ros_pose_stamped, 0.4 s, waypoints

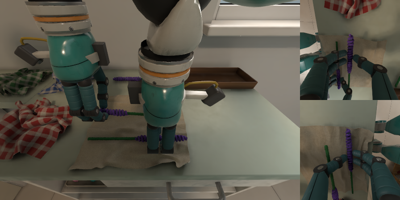R 319 -17 832, 1 0 -100, -100 1 -1, 12, tips 0 -15 145, 12 14 146, -12 14 146. L 362 107 871, -1 1 -100, 100 -1 -1, 13, tips 0 15 144, 12 -15 146, -12 -15 146. Base. Head 0 42. Camera 192 0 1049, 74 0 -67, 0 -100 0
right_pose: {position: {x: 0.3189, y: -0.0170, z: 0.8322}, orientation: {x: -0.703, y: 0.711, z: -0.005, w: 0.004}}
right_gripper: {position: 0.0119}
right_thumb: {thumb_x: 0.0000, thumb_y: -0.0148, thumb_z: 0.1448}
right_index: {index_x: 0.0115, index_y: 0.0140, index_z: 0.1460}
right_middle: {middle_x: -0.0115, middle_y: 0.0144, middle_z: 0.1460}
left_pose: {position: {x: 0.3623, y: 0.1074, z: 0.8708}, orientation: {x: -0.711, y: -0.703, z: 0.001, w: 0.006}}
left_gripper: {position: 0.0134}
left_thumb: {thumb_x: 0.0000, thumb_y: 0.0152, thumb_z: 0.1445}
left_index: {index_x: 0.0115, index_y: -0.0153, index_z: 0.1460}
left_middle: {middle_x: -0.0115, middle_y: -0.0154, middle_z: 0.1460}
base: {forward: 0.0000, left: 0.0000, turn_left: 0.000}
head: {pan: -0.002, tilt: 0.733}

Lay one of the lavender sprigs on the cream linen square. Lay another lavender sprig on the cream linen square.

right_pose: {position: {x: 0.3189, y: -0.0169, z: 0.8307}, orientation: {x: -0.703, y: 0.711, z: -0.004, w: 0.005}}
right_gripper: {position: 0.0000}
right_thumb: {thumb_x: 0.0000, thumb_y: -0.0120, thumb_z: 0.1438}
right_index: {index_x: 0.0115, index_y: 0.0123, index_z: 0.1452}
right_middle: {middle_x: -0.0115, middle_y: 0.0125, middle_z: 0.1455}
left_pose: {position: {x: 0.3615, y: 0.1073, z: 0.8708}, orientation: {x: -0.712, y: -0.703, z: 0.001, w: 0.006}}
left_gripper: {position: 0.0095}
left_thumb: {thumb_x: 0.0000, thumb_y: 0.0139, thumb_z: 0.1441}
left_index: {index_x: 0.0115, index_y: -0.0124, index_z: 0.1451}
left_middle: {middle_x: -0.0115, middle_y: -0.0141, middle_z: 0.1455}
